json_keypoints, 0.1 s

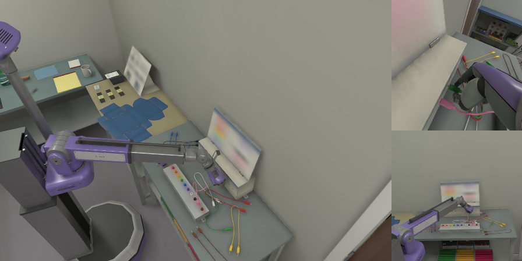R 846 -281 74, 30 24 -92, 22 -96 -17, 0, tips 8 40 120, 15 70 123, 7 33 70, -8 29 65, -17 31 57. Base. Camera 444 -1113 1392, 21 68 -70, 95 -32 -3
{"arm": {"points": [809.8, -309.4, 184.6, 843.7, -271.3, 75.5, 848.1, -290.5, 72.0], "thumb": [8.2, 39.7, 119.6], "index": [15.1, 69.8, 123.1], "middle": [6.8, 32.6, 70.2], "ring": [-7.8, 28.7, 64.7], "little": [-17.3, 30.7, 56.7]}, "base": [0.0, 0.0, 0.000]}

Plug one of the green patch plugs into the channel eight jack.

{"arm": {"points": [788.4, -316.6, 179.0, 831.3, -275.2, 74.2, 836.7, -298.1, 70.1], "thumb": [12.8, 32.4, 121.4], "index": [15.1, 68.3, 123.0], "middle": [6.8, 33.6, 78.2], "ring": [-7.8, 29.7, 69.7], "little": [-17.3, 30.7, 62.7]}, "base": [0.1, 0.0, 0.000]}
